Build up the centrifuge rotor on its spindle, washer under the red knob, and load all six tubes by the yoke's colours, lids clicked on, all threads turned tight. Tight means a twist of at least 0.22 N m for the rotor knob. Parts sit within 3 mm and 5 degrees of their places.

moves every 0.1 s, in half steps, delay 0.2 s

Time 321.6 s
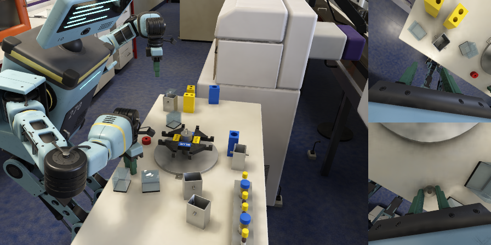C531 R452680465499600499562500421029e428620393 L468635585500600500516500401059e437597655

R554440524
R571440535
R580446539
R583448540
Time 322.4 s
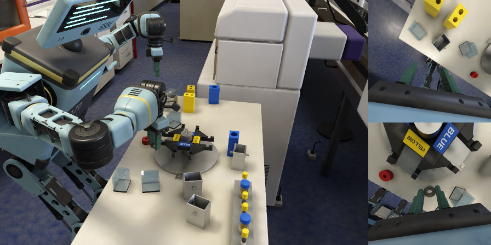C531 R476659476499600499562500421029e442608408 L468635585500600500516500401059e437597655

R583450540
R577466536
R566486531
R543506519
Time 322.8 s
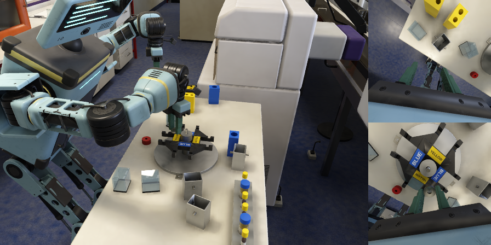C531 R491649483499600499562500421029e451601422 L468635585500600500516500401059e437597655

R517520506
R503518501
R499508498
hold
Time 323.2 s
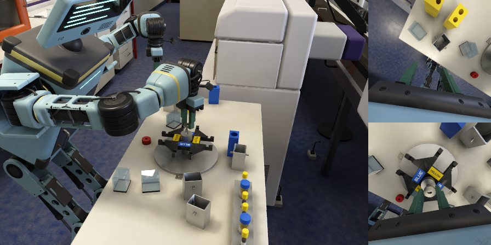C531 R503647489499600499562500421029e454602431 L468635585499600500516500401059e437597655

hold
R500500500
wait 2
R495504503
R491508505501500502500
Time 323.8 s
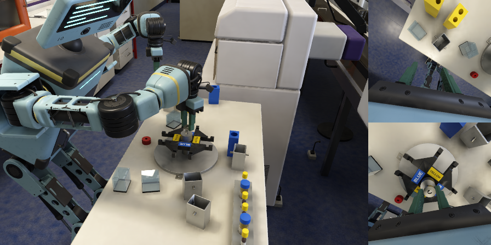C531 R503648489500600499562500421029e454602431 L468635585500600500516500401059e437597655

R495512503
R498514501
R500518500
R500524500
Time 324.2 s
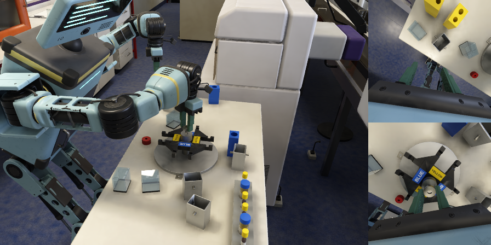C531 R502650489499600500562500421029e454603430 L468635585500600500516500401059e437597655

R500522500
R500514500
R500506500
hold
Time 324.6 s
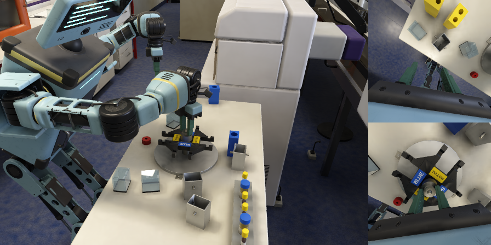C531 R502654489499600500562501421029e454606430 L468635585500600500516500401059e437597655

hold
R500502500500500500514
hold
hold
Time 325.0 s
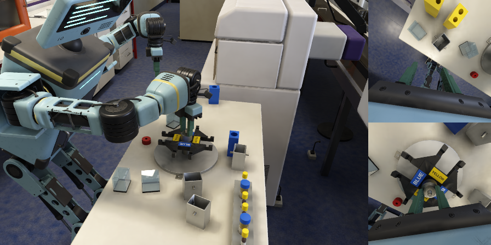C531 R502655489499600500562500421029e454606430 L468635585500600500516500401059e437597655

hold
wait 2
R500482500
R498460501
R488442507500494500500e497462502
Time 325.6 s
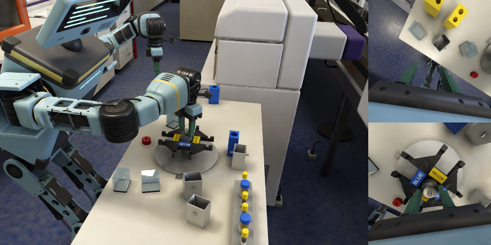C531 R502655489499600500562500421043e454606430 L468635585500600500516500401059e437597655

R474446515500486500500
R452474525500476500500
R434512534500468500500
R424530537500462500500
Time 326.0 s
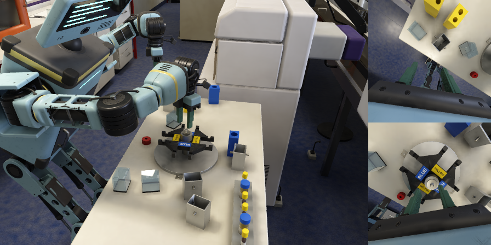C531 R499645491499600500566500424043e454600430 L468635585500600500516500401059e437597655

R424532537500462500507
R423532538501462502500
R425532539501462502500e504510507
R425540539500464500500e506514515
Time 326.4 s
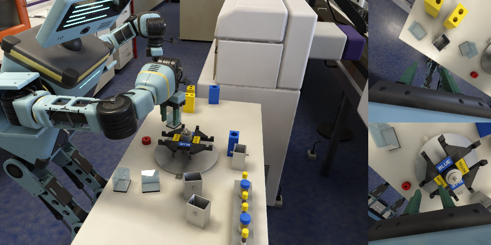C531 R484649498500600499583500444049e454603429 L468635585499600500516500401059e437597655

R428550535498466501500e508526518
R441564530501470502500e506536515 L500500500
R456574521501478502500
R477560511500488500500
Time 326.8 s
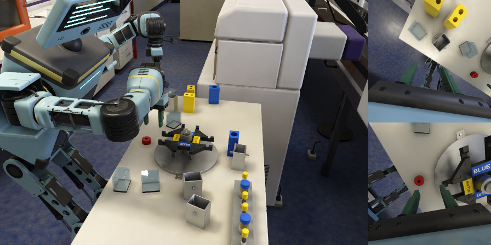C531 R469658507500600499595500468050e455607432 L468635585500600500516500401059e437597655

R490542506
R498520501
hold
hold
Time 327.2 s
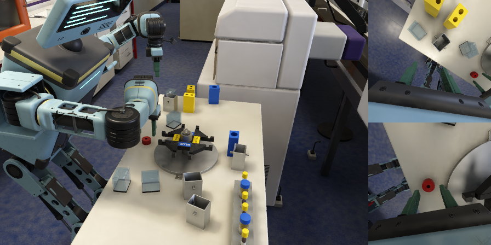C531 R462671510500600499598500479050e456614434 L468635585500600500516500401059e437597655

hold
hold
R498514501
R497528502
R497534502503500501500
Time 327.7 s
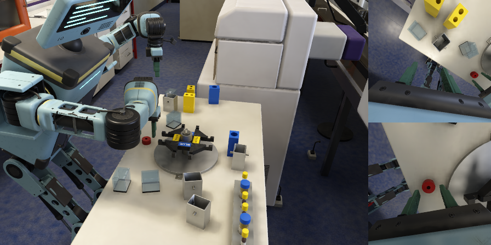C531 R462671510500600499598500478050e456615434 L468635585500600500516500401059e437597655

R500528500
R499516498
R500506500
hold
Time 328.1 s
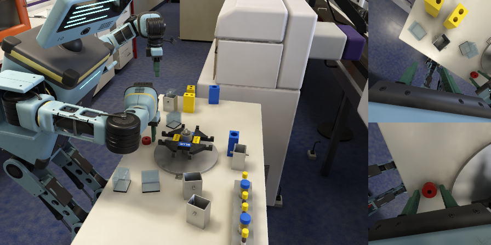C531 R462678510499600500598501478050e455619434 L468635585499600500516500401059e437597655

R500500500500500500480
hold
hold
hold
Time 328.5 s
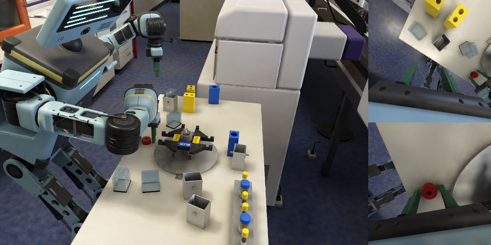C531 R462678510499600500598501478049e455619434 L468635585500600500516500401059e437597655

hold
R500500500500500500493
R500500500500500500504
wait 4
R500480500
R502458499
R511434496500496500500
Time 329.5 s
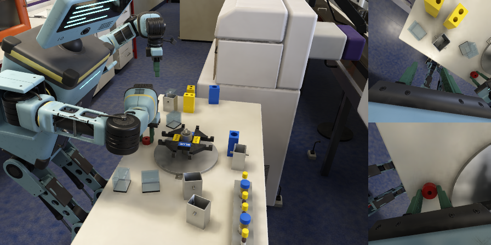C531 R462678510499600500598501478035e455619433 L468635585500600500516500401059e437597655

R522418490498490501500
R541416479498480501500e496446486
R556424472500472500500
R567436468500468500500
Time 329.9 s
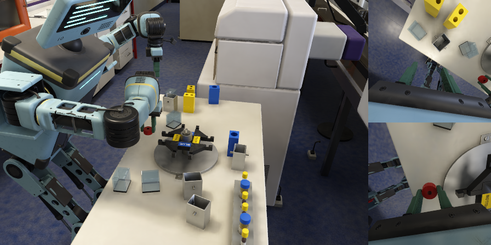C531 R464665509499600500598501482035e455612433 L468635585500600500516500401059e437597655

R569452464500466500500
R574462464500464500500
R572468465500464500500
R572470465499462498500
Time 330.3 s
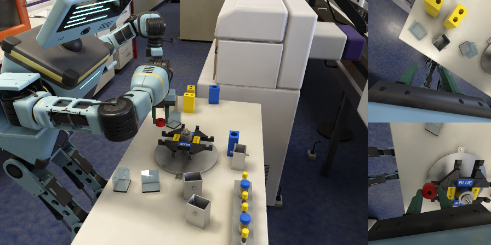C531 R479650501499600500600501508035e454605430 L468635585500600500516500401059e437597655

R571472463501464497500
R569476464502464499500e501484506
R564484467500468500500
R542502480499478498500
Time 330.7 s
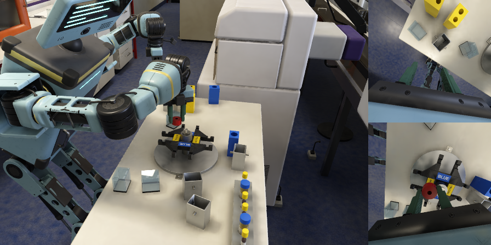C531 R493645494499600500595501531035e454603429 L468635585500600500516500401059e437597655

R520518491499490498500
hold
R500506500
hold
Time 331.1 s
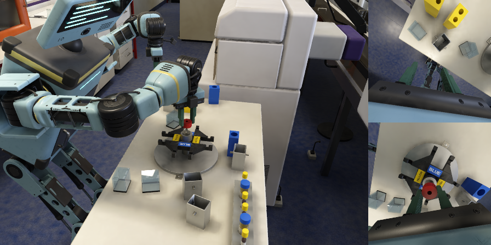C531 R502645489499600500589501546035e454602431 L468635585500600500516500401059e437598655

hold
hold
R500508500
R498516501
R498520501
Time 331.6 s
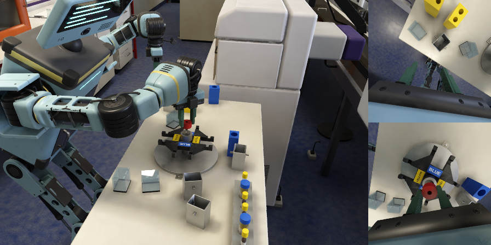C531 R502646489499600500589501546035e454602431 L468635585500600500516500401059e437597655

R500516500
R500514500
R501512502
R501508502
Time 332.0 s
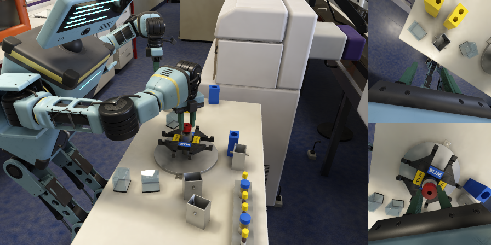C531 R502649489499600500589501546035e454604431 L468635585500600500516500401059e437598655

hold
hold
R499506503500542500500
R499506503500584500500e500500500
R501506502500602500500
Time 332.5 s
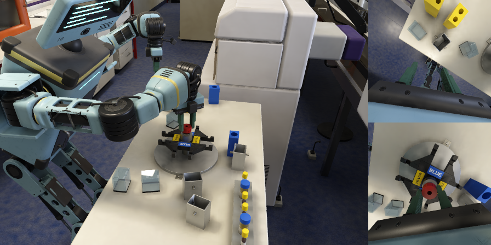C531 R502650489499600500589501546035e454605430 L468635585500600500516500401059e437597655

R501506502500604500500e500498500
R501506502500606500500
R501506502500606500500
R501506502500606500500e500496500
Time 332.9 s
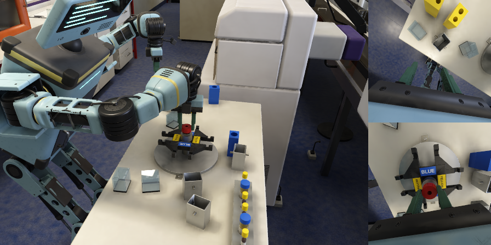C531 R502650489499600500598501480035e454605430 L468635585500600500516500401059e437597655

R501506502499604498500
R501506502499604498500
R501504502500606500500e501500502
R501504502500606500500
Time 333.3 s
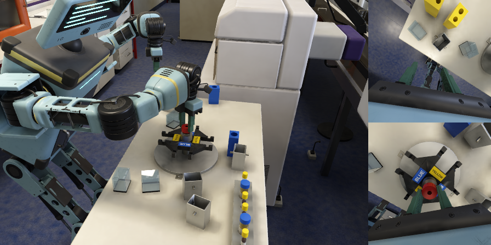C531 R502650489499600500564501423035e454604430 L468635585500600500516500401059e437597655

R501504502500606500500e501496502
R501504502500606500500
R501504502500604500500
R501504502500604500500e497492499
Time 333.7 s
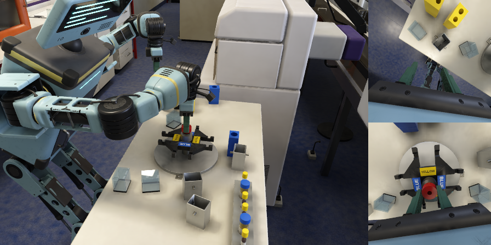C531 R502650489499600500493500400035e454603430 L468635585500600500516500401059e437598655

R501504502500606500500
R500504500500606500500
R500504500500604500500
R500504500498604501500e501496502
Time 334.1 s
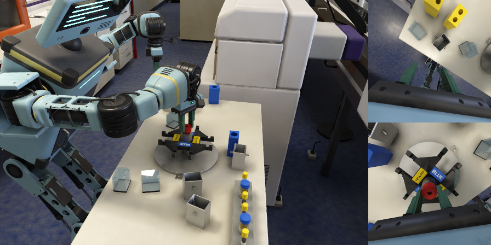C531 R502650489499600500426500433035e454602430 L468635585500600500516500401059e437597655

R500504500498600501500
R500504500500578500500
R500504500500550500500
R500504500500526500500
